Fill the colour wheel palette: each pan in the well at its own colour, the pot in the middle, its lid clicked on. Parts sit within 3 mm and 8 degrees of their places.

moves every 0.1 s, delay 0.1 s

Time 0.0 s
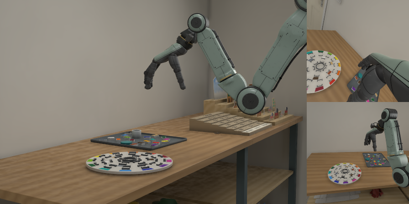C506 R512526666500600500405500530115t519487648i527625649m505626650r484626645e590539646

hold
Rm500498500
Ri497500500m500477498r500488501
Ri495500500m501448482r500451492
Ri493500499m502435455r502430465
Rm502453450r503440438
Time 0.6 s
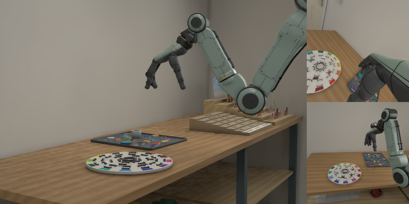C506 R512526666500600500405500530099t519487648i524624649m506586640r483593643e590539646

Rm502479464r504472444
Rm501495485r501494469
Rm501498492
Ri500501500m500500494
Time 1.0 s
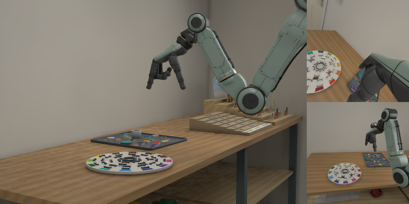C506 R512526666500600500405500530081t520487647i520621650m508552595r487549581e590539646

R500504502t500503501i500497500r500500499
R499511505t500507501i500494500
R499520509500499500500t500510501i500491500
R499528513t500511500i500490500
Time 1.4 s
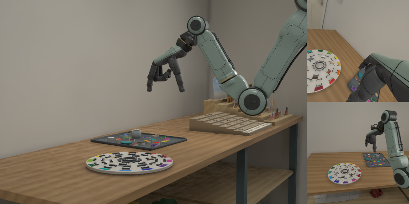C506 R511531668500600500404500530070t520494649i520614650m508553590r486549580e593540646

R498536518500499500500t500510500i500490500
R498542520500498500500t500510500i500489498
R498543520500498501500t500510500i500489492
R498539518500498501500t500510496i501490487
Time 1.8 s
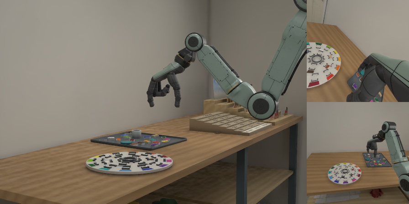C506 R510548676501600499404501527050t520507649i520599647m508553590r486549580e602544646

R499532515t500511488i501491483
R499524511t501510484i502491488
R499514507t502508484i502491494
R499505503t502508491i502490499
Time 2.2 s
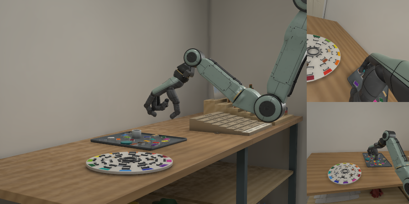C506 R510559681500600499403501526030t521520633i522587631m508553590r486549580e606545646

Rt501509496i501495500
Rt500510499i500495500
Ri500496500
Rt500505500
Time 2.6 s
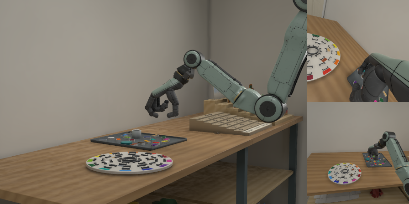C506 R510560681500600500403500526017t522530629i523580631m508552590r486549580e607546646

Rt500501500
Rt500501500
R501500500500499500500 B501500498
Rt500501499i500498499m500500499r500500499 B505500489
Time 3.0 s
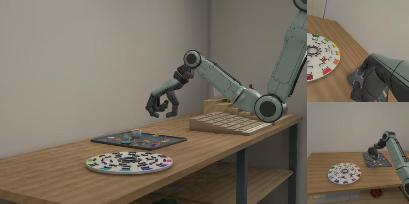C506 R510560681500600500403500526013t522533629i523578631m508552590r486549580e607546646

Rt500501500i500500499m501500500r500499500 B511500476
Rt500501500i500501500m500500501r500500501 B517499462
R498501502i500501500m500500501r500500501 B521499452
R499501502500501500500 B524499448
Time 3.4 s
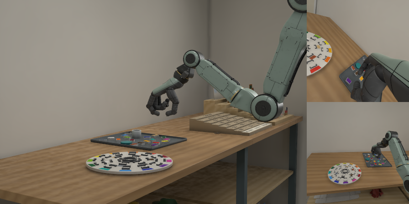C506 R510559696500600500406500534012t522534629i523578630m508552590r487548580e604546650

B525499447
R501499500 B524499448
B521499454
B516499464
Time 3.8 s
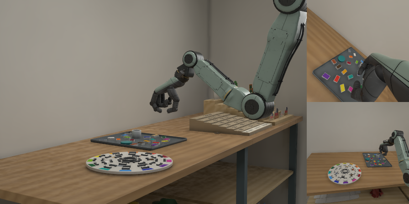C506 R514560725500600500414500551011t522535629i523578630m508552590r486548580e598546665

B510500477
R500499498 B504500491
R500499497
hold
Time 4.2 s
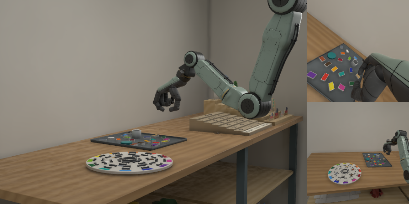C506 R516560732500600500416500554011t522535629i523578630m508552590r486548580e597546668

hold
R500501501500499500500
hold
hold
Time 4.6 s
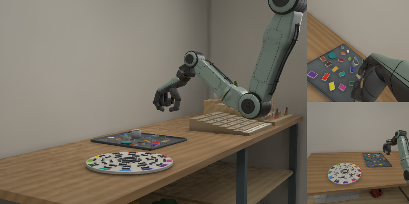C506 R516560731500600500415500553011t522535629i523578630m508552590r486548580e597546668

hold
R500506500
R500513500
R499520499
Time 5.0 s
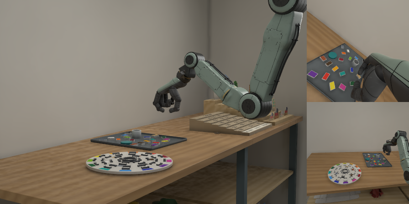C506 R516562731500600500415500553011t522535629i523578630m508552590r486548580e598546668

R499525498
R499531499
R499534499
R500532499
